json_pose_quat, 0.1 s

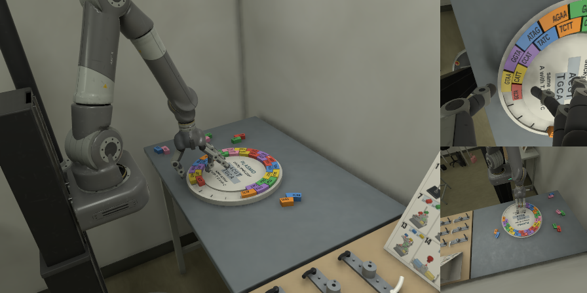R 381 128 66, 3 -1 -100, 98 -21 3, 71, tips 0 -48 176, 30 115 165, 0 46 178, -30 116 164. Base. Camera 25 -889 720, 37 80 -47, 88 -46 -9
{"arm": {"position": [0.381, 0.128, 0.066], "rotation": [0.012, 0.778, 0.628, 0.010], "gripper": 0.071, "thumb": [0.000, -0.048, 0.176], "index": [0.030, 0.115, 0.165], "middle": [0.000, 0.046, 0.178], "ring": [-0.030, 0.116, 0.164]}, "base": [0.000, 0.000, 0.000]}

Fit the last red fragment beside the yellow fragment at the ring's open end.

{"arm": {"position": [0.406, 0.146, 0.078], "rotation": [0.013, 0.815, 0.579, 0.009], "gripper": 0.072, "thumb": [0.000, -0.049, 0.176], "index": [0.030, 0.124, 0.157], "middle": [0.000, 0.047, 0.178], "ring": [-0.030, 0.123, 0.158]}}
